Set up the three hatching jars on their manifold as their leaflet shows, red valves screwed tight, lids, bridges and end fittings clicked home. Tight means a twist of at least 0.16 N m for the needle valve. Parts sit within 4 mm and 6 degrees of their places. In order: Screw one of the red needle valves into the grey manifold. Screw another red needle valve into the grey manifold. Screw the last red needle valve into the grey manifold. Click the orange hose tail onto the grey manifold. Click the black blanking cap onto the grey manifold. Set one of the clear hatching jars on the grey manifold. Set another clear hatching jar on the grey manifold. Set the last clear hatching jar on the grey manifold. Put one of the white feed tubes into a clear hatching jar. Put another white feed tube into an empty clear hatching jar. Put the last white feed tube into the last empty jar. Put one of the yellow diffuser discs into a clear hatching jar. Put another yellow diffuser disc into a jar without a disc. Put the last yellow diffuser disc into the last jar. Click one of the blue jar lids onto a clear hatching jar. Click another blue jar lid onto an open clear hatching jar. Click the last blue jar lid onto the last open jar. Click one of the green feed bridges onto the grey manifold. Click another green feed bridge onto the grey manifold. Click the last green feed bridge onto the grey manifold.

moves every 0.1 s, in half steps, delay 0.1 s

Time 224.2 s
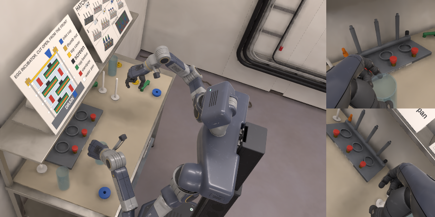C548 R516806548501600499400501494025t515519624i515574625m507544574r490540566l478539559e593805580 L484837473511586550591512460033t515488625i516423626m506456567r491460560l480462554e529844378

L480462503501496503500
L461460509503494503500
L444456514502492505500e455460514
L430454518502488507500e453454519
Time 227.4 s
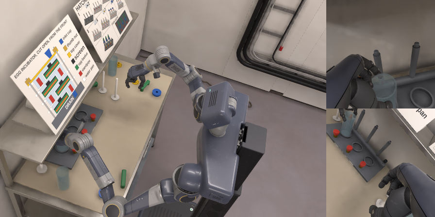C548 R516806548501600499400501494025t515519624i515574625m507544574r490540566l478539559e593805580 L437835484496585552598514485033t513488624i517423626m506456567r491460560l480462554e509828394

L491502501498500493500
L496500501499500496500
hold
hold
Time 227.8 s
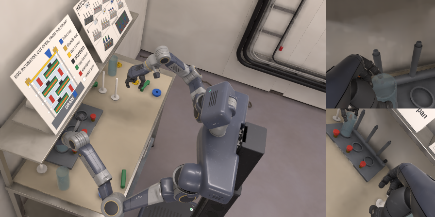C548 R516806548501600499400501494025t515519624i515574625m507544574r490540566l478539559e593805580 L436835484500586551598509485033t513488624i517423626m506456567r491460560l480462554e507825396

L501498496t502486499i501514498l499500500
Lt501500500i500501500l500500501
Lt500501500i500499500l501500500
Lt500502500i500497500l501500500
Lt500503500i500497500
Lt500507500i500491500m500500502r500500502l500500501
Lt501514500i499484500m500500504l500500503
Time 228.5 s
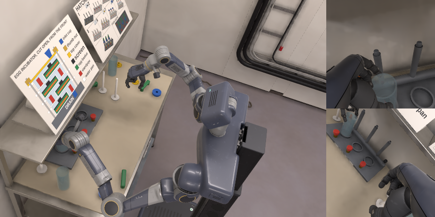C548 R516806548501600499400501494025t515519624i515574625m507544574r490540566l478539559e593805580 L436835484500586552598509485039t513492625i516419626m506456567r491460560l479462554e507825396

Lt501514500i499482500m500500505
Lm500500504r500500502
Lm500500503l500500501
Lt501500500r499500502l500500501
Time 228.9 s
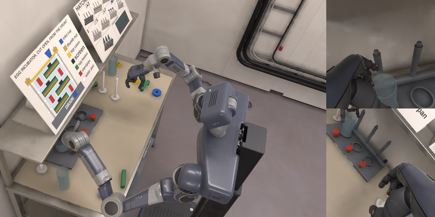C548 R516806548501600499400501494025t515519624i515574625m507544574r490540566l478539559e593805580 L436835484500586551598509485063t514507625i516401626m506457573r491460563l479462557e507825396

Lr499500502l500500501
L500490494
L500478483501500503500r500500502l500499501
L503468480500500506500
L510464484500500506500l500499501e497488484
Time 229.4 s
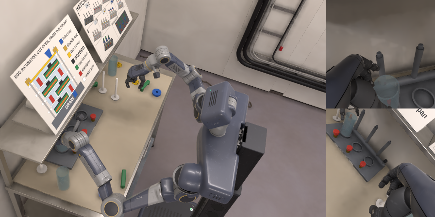C548 R516806548501600499400501494025t515519624i515574625m507544574r490540566l478539559e593805580 L436832482499586552598510485063t515506625i516401626m506457574r490460565l479461559e507825395

L518466496498504506500
L528476510494506506500
L536486530490510505500
L545496548485514501500
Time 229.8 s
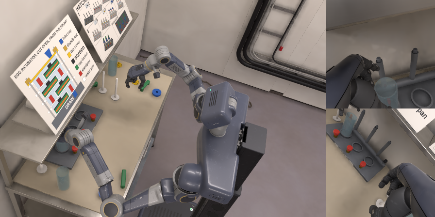C548 R516806548501600499400501494025t515519624i515574625m507544574r490540566l478539559e593805580 L440826483496587549597514481063t515506625i516401626m506457574r490460566l478461559e506823393

L548506557480518497500
L547518564475520493500
L546532563474520491500e486466557
L543544558474518491500
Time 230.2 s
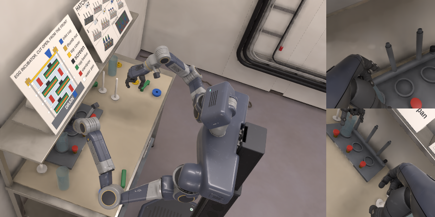C548 R516806548501600499400501494025t515519624i515574625m507544574r490540566l478539559e593805580 L450829496505594534594507466063t515506625i516401626m506457574r490460566l478461559e503818402

L538550548476518489500
L532556535478516490500
L521558518483514490500
L513562507484512490500
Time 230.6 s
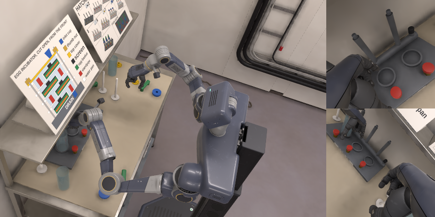C548 R516806548501600499400501494025t515519624i515574625m507544574r490540566l478539559e593805580 L458841505516597515589493455063t515506625i516401626m506457574r490460566l478461559e502814414

L506556496488510492500
L501542490492506493500
L500526489496504494500
L500510494
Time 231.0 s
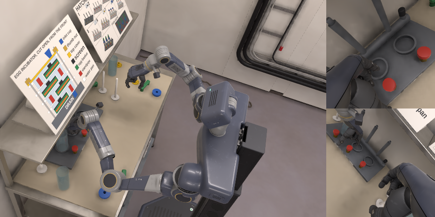C548 R516806548501600499400501494025t515519624i515574625m507544574r490540566l478539559e593805580 L459853504523597506585483450063t515506625i516401626m506457574r490460566l478461559e504816418

hold
hold
L501508498
L501518498
L501522498e503506497
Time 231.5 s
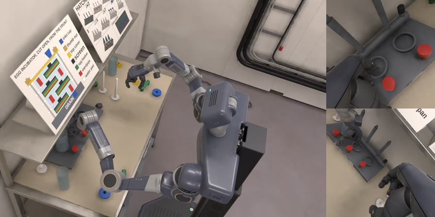C548 R516806548501600499400501494025t515519624i515574625m507544574r490540566l478539559e593805580 L458854504524597506585482450063t515506625i516401626m506457574r490460566l478461559e504816418

L501522498502500501500e501506496
L501516496
L501508496
L503502497
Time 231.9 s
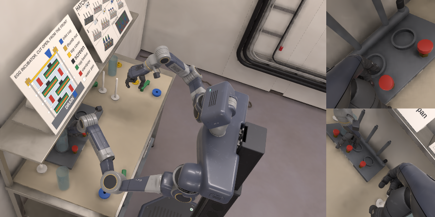C548 R516806548501600499400501494025t515519624i515574625m507544574r490540566l478539559e593805580 L458859504524597506585483449063t515506625i516401626m506457574r490460566l478461559e504818418

L508500496
L512498496
L515498495
L518500492
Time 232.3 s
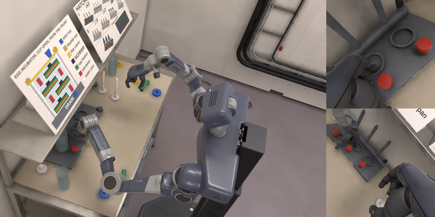C548 R516806548501600499400501494025t515519624i515574625m507544574r490540566l478539559e593805580 L459859503524597507585483450063t515506625i516401626m506457574r490460566l478461559e505819417

L523500489
L532500488i500503501
L538500488i500508502
L547500487i500514504
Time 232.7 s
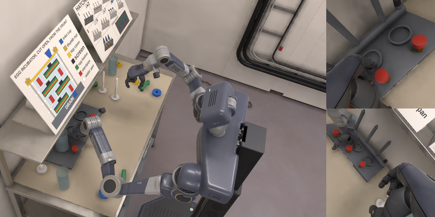C548 R516806549501600499400501494025t515519624i515574625m507544574r490540566l478539559e593805580 L463859502523597507585484450068t515506625i515390622m506457574r490460566l478461559e505821414

L555498483i501521507
L561498484i502530510
L558508480i503529508e505512480
L567508484i503535510
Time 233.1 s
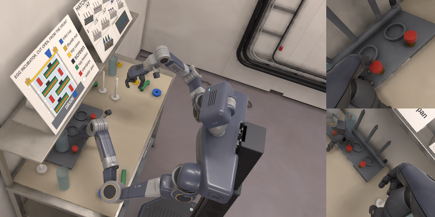C548 R516806549501600499400501494025t515519624i515574625m507544574r490540566l478539559e593805580 L470858500522597508586485451072t515506625i514382618m506457574r490460566l479461559e506824409

L566506483i503535509
L565508485i503536508
L560508485i503534507
L555508488i503532505
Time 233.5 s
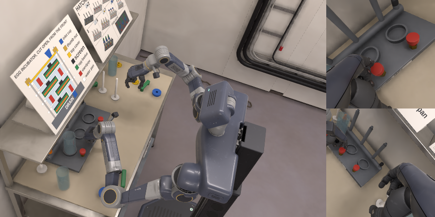C548 R516806548501600499400501494025t515519624i515574625m507544574r490540566l478539559e593805580 L479858497522597508586485451065t515506625i514395623m506457574r490460566l479461559e507827405

L551510488
L546510489i502529503
L541510491497504497500i502528503
L539510493
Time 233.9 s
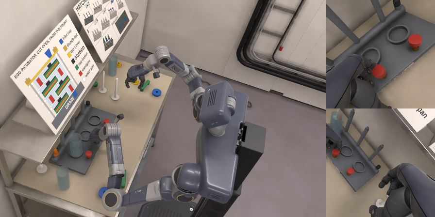C548 R515806548501600499400501494025t515519624i515574625m507544574r490540566l478539559e593805580 L484858495522597508586485451063t515506625i515401625m506457574r490460566l479461559e509829403

L536510494i502527503
hold
Li502526503
hold
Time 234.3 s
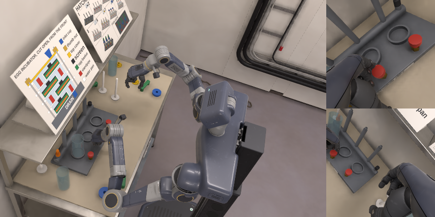C548 R515806548501600499400501494025t515519624i515574625m507544574r490540566l478539559e593805580 L486858495522597508586485452063t515506625i515401625m506457574r490460566l479461559e509830403

hold
L529510496
L532510494
L536510494i503526504
L541510491
L548510491
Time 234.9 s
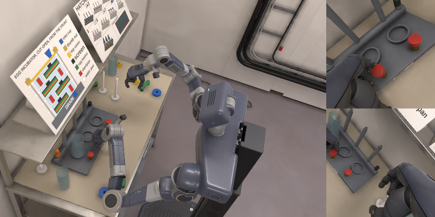C548 R515806549501600499400501494025t515519624i515574625m507544574r490540566l478539559e593805580 L487858494522597508586485452066t515506625i515395624m506457574r490460566l479461559e509830403

L548510490i503531505
L541510491i502526503e502504494
L536512494
L534510493i501522502
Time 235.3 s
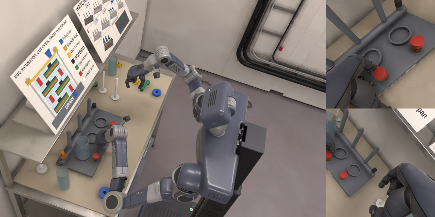C548 R516806548501600499400501494025t515519624i515574625m507544574r490540566l478539559e593805580 L492858493522597508586485452061t515506625i516405627m506457574r490460566l479461559e510831402

L534510493i501520501
L534510493i501518501
Li501517501
L527508495i502515501
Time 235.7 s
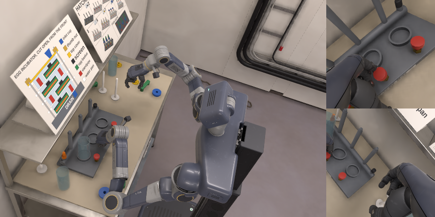C548 R515806549501600499400501494025t515519624i515574625m507544574r490540566l478539559e593805580 L492858493522597508586485452061t515506625i515404627m506457574r490460566l479461559e510831401

L518504498i501514501
L510502501i501512501
L503500503i501509501
L499494502i501506500
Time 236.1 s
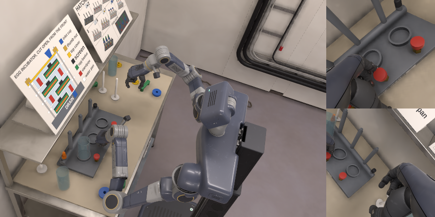C548 R516806548501600499400501494025t515519624i515574625m507544574r490540566l478539559e593805580 L492858493523597507586483451060t515506625i515406627m506457574r490460566l479461559e509830402

L497486501i501501499
L497474501i501497498
L499466502i501493497
L500464500i501490496
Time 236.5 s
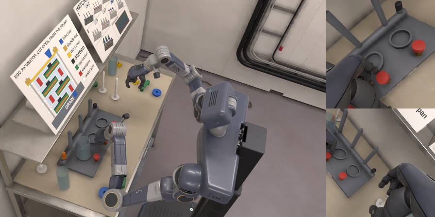C548 R516806548501600499400501494025t515519624i515574625m507544574r490540566l478539559e593805580 L491854494524597506585483450059t515506625i516409628m506457574r490460566l479461559e508829403

L500470500i500492498
L499480497i499496500
hold
hold
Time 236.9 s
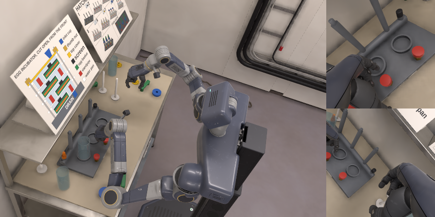C548 R516806548501600499400501494025t515519624i515574625m507544574r490540566l478539559e593805580 L491849494523597506585483450064t515506625i516399625m506457574r490460566l479461559e507826405

hold
L496482492499504504500t500497500i500502500e493484495
L489460483497508509500t500490500i500509500e487472493
L478440473495510513500i500509500e483462488
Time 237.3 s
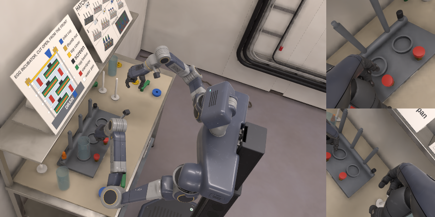C548 R516806548501600499400501494025t515519624i515574625m507544574r490540566l478539559e593805580 L490846493522597505584484448060t515504625i515402626m506457574r490460566l479461559e506824405

L470428466495512515500t500495501i500504501e483456483
L460424456497514516500t500500499i500500499e485454476
L456428446494516517500t500496500i500504500
L451440440494516517500t500485500i501515500m500500498r500499498l500500498
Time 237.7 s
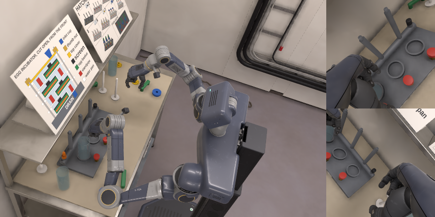C548 R516806548501600499400501494025t515519624i515574625m507544574r490540566l478539559e593805580 L482831485511599500580491441050t516497625i515409626m506457574r490460566l479461559e503815400

L450456438495514515500t500499500i500500499m500500501r500499500l501500500
L448474431493514514500t500494500i500505500m500500499r500500499
L445488421493516514500t499507499i499492499m500500501r500500501l500500501e513496441
L445502417493516514500e519506435
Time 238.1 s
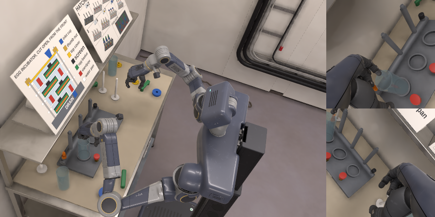C548 R516806548501600499400501494025t515519624i515574625m507544574r490540566l478539559e593805580 L470823471498600494573497432039t515490625i515416626m506457573r490460565l479461559e503810391

L446512413493514514500m500500501r500500501e524514438
L448520414493514514500t500503500e527518442
L450522414493514514500
L454522420493512513500
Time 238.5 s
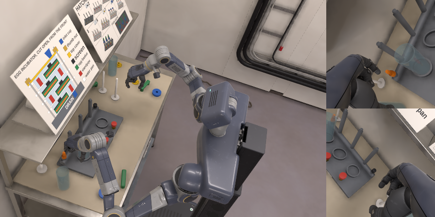C548 R516806548501600499400501494025t515519624i515574625m507544574r490540566l478539559e593805580 L457826452487599489566500424048t515496624i515410625m506457574r490460566l478461559e508813377

L461520431493512513500
L470516447495508509500
L479510463495506507500
L492506482
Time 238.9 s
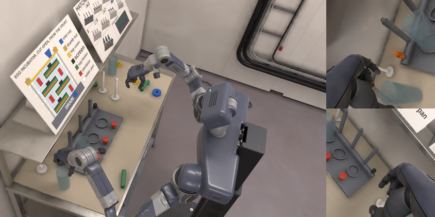C548 R516806548501600499400501494025t515519624i515574625m507544574r490540566l478539559e593805580 L449830438479597486560502420048t515496625i515410625m506457574r490460566l478461559e514817369

L499502496
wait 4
L502498501
hold
hold
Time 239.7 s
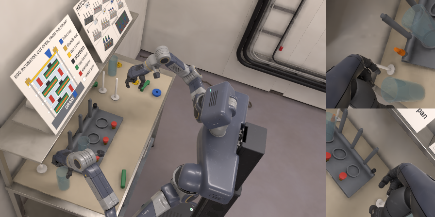C548 R516806548501600499400501494025t515519624i515574625m507544574r490540566l478539559e593805580 L448831437478596486559502419048t515496625i515410625m506457574r490460566l478461559e514818368

hold
L501520498t500496500i500505500
L499538497501500498500
L497542497t500496500i500505500e511518498
L497534497t500496500i500505500
